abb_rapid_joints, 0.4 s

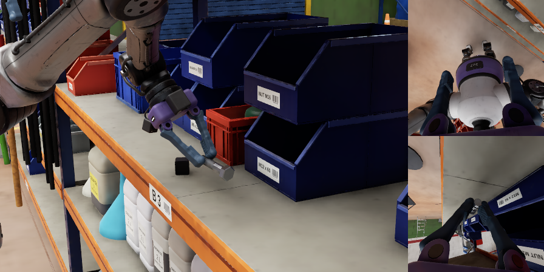R joints 12 127 -24 137 -98 87 -14, 250 -538 70, -13 -62 -77, 81 -51 28, 10. L joints 143 4 -91 83 -38 98 -97, 305 -48 315, 0 0 -100, 0 -100 0, 100. Torso joints 289. Camera -739 -949 405, 89 37 -27, 38 -93 -2
T_ROB_R: MoveAbsJ [11.8,127.1,-24.1,137.4,-97.6,87.4,-14.0], vmax, fine, tool0;
T_ROB_R: g_MoveTo 10.0;
T_ROB_L: MoveAbsJ [142.5,3.9,-90.9,82.8,-37.9,98.2,-97.5], vmax, fine, tool0;
T_ROB_L: g_MoveTo 100.0;
Set_torso [288.5];

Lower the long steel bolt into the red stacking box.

T_ROB_R: MoveAbsJ [23.6,127.8,-22.9,136.7,-93.6,83.8,1.6], vmax, fine, tool0;
T_ROB_R: g_MoveTo 0.0;
